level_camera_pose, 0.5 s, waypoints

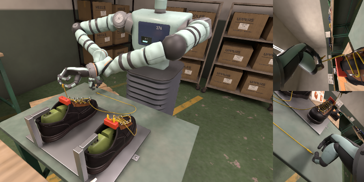R -215 464 794, 9 99 -5, -47 0 -88, 5, tips 14 27 90, 15 53 92, 5 36 62. L -273 299 521, -43 47 -77, 86 47 -20, 0, tips 15 -32 90, 16 -44 91, 6 -38 53. Base. Camera 491, 3 50 86, 100 -6 0
R446616449509599495453500412005t500500500i500500500m500500500 L432575380457547423586547480000t500500500i500500500m500500500 B500500500

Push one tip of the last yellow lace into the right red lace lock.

Rm500500501 L435574376451532419587523456001t501489494i502512493
